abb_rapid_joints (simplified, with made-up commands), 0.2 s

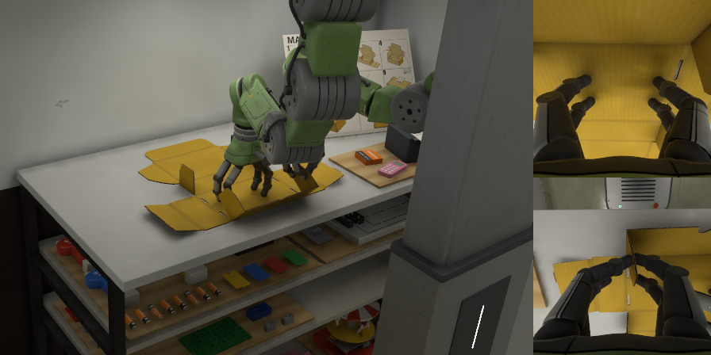R joints -12 -7 35 68 56 -140 -24, 416 -113 62, -21 0 -98, -1 100 0, 0, tips 19 9 138, 18 21 144, -18 26 147, -18 -25 146. L joints -23 1 26 63 35 -109 -31, 467 36 17, 2 0 -100, -2 100 -1, 86, tips 18 51 147, 18 -51 146, -18 -50 146, -18 50 146. Torso joints 816. Base. Camera -706 965 826, 68 -58 -45, -62 -78 8
T_ROB_R: MoveAbsJ [-12.3,-6.8,35.5,68.4,56.4,-139.8,-24.0], v10, fine, tool0;
T_ROB_R: g_MoveTo 0.0;
T_ROB_R: Set_thumb [18.7,8.6,138.2];
T_ROB_R: Set_index [18.4,20.9,144.3];
T_ROB_R: Set_middle [-18.4,26.1,146.6];
T_ROB_R: Set_ring [-18.4,-24.9,146.3];
T_ROB_L: MoveAbsJ [-22.6,1.1,26.2,63.1,34.9,-108.8,-31.5], v10, fine, tool0;
T_ROB_L: g_MoveTo 85.8;
T_ROB_L: Set_thumb [18.5,50.7,146.8];
T_ROB_L: Set_index [18.4,-51.1,146.4];
T_ROB_L: Set_middle [-18.4,-50.2,146.3];
T_ROB_L: Set_ring [-18.4,49.9,146.4];
Set_torso [816.2];
Set_base [0.0,0.0,0.0];

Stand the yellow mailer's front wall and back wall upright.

T_ROB_R: MoveAbsJ [-11.9,-1.0,32.3,64.3,53.9,-136.8,-26.2], v150, fine, tool0;
T_ROB_R: Set_thumb [18.3,22.9,126.3];
T_ROB_R: Set_index [18.4,0.3,136.2];
T_ROB_R: Set_middle [-18.4,25.5,146.4];
T_ROB_R: Set_ring [-18.4,-25.5,146.5];
T_ROB_L: MoveAbsJ [-22.7,2.0,24.4,61.5,33.8,-106.5,-33.2], v50, fine, tool0;
T_ROB_L: g_MoveTo 90.1;
T_ROB_L: Set_thumb [18.5,51.0,146.8];
T_ROB_L: Set_index [18.4,-54.7,146.9];
T_ROB_L: Set_middle [-18.4,-50.7,146.5];
T_ROB_L: Set_ring [-18.4,49.0,147.8];
Set_torso [814.9];
Set_base [0.2,0.0,0.0];
